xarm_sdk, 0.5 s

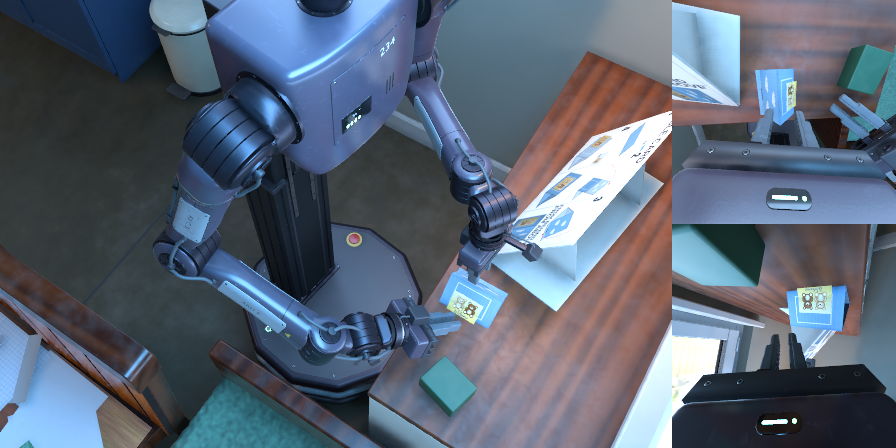R 385 -49 109, 46 77 -44, -89 39 -25, 12. L 369 55 151, 9 -7 -99, 3 -100 7, 30. Base. Camera 567 -520 1425, -33 33 -88, 75 66 -4
right.set_servo_cartesian([385.2, -49.3, 109.1, -150.3, 59.3, -87.4])
right.set_gripper_position(93)
left.set_servo_cartesian([369.4, 55.0, 151.5, 176.0, -5.2, 2.0])
left.set_gripper_position(232)
base.move(0.0, 0.0, 0.0)

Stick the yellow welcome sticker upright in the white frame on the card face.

right.set_servo_cartesian([385.8, -49.8, 109.2, -150.3, 59.4, -87.3])
right.set_gripper_position(232)
left.set_servo_cartesian([369.9, 55.5, 153.0, 176.0, -5.0, 1.9])
base.move(0.1, 0.0, 0.0)
